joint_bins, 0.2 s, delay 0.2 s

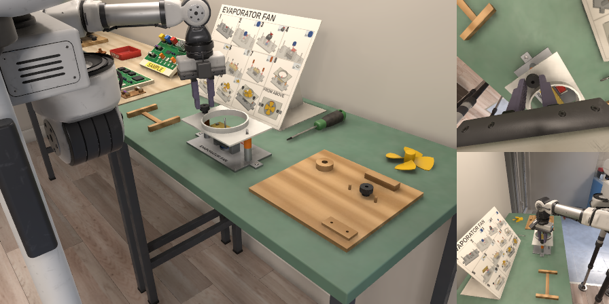R joints -94 107 81 122 71 89 -101, 581 194 94, 0 0 -100, 94 -33 0, 24. Torso joints 583. Base. Camera 96 -648 483, 48 73 -48, 82 -57 -6

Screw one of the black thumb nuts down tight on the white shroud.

130 117 122 129 136 138 210 35 128 128 128 128
